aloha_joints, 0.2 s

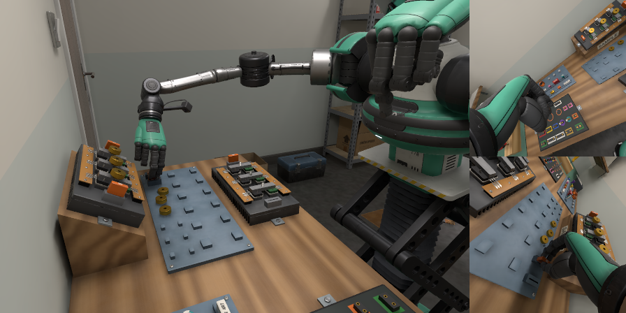R joints 97 40 -98 49 133 -68 -94, 650 -260 44, 21 1 -98, 2 100 1, 4, tips 15 36 124, 24 56 125, 7 56 125, -10 40 64, -21 39 58. L joints 126 73 -79 123 89 -93 50, 431 243 305, 0 0 -100, -100 1 0, 0, tips 21 -44 81, 17 -48 125, 6 -43 74, -10 -40 66, -22 -38 60. Torso joints 223. Base. Camera 736 500 387, -36 -85 -38, -92 39 0
[2.194, 1.273, -1.370, 2.154, 1.551, -1.619, 0.865, 0.00, 0.021, -0.044, 0.081, 0.017, -0.048, 0.125, 0.006, -0.043, 0.074, -0.010, -0.040, 0.066, -0.022, -0.038, 0.060, 1.695, 0.703, -1.717, 0.862, 2.329, -1.186, -1.645, 0.04, 0.015, 0.036, 0.124, 0.024, 0.056, 0.125, 0.007, 0.056, 0.125, -0.010, 0.040, 0.064, -0.021, 0.039, 0.058, 0.223, 0.000, 0.000, 0.000]

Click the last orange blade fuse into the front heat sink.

[2.194, 1.273, -1.370, 2.154, 1.551, -1.619, 0.865, 0.00, 0.021, -0.044, 0.080, 0.017, -0.048, 0.125, 0.006, -0.043, 0.074, -0.010, -0.040, 0.066, -0.022, -0.038, 0.060, 1.695, 0.702, -1.717, 0.861, 2.329, -1.186, -1.645, 0.00, 0.017, 0.057, 0.115, 0.022, 0.045, 0.121, 0.006, 0.045, 0.120, -0.010, 0.040, 0.061, -0.020, 0.040, 0.055, 0.223, 0.000, 0.000, 0.000]
